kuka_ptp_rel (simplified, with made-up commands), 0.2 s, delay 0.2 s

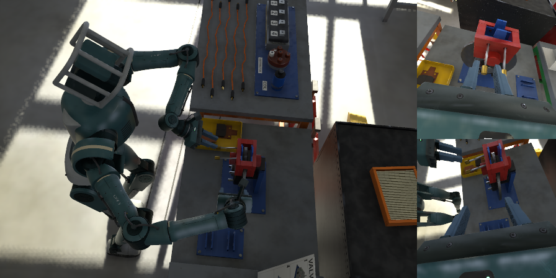R joints 104 62 -93 71 -42 87 -71, 517 -316 376, 8 72 -69, 99 -10 0, 70. L joints 96 7 -97 115 -144 96 103, 462 -60 299, 85 -8 -52, -11 -99 -1, 28. Torso joints 404. Base. Camera 346 -984 1742, 5 54 -84, 100 -2 5

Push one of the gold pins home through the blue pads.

L: PTP_REL {A1 -0.65, A2 -0.06, A3 -0.76, A4 -0.47, A5 -0.90, A6 -0.55, A7 0.21}
L: GRIP(24.1)
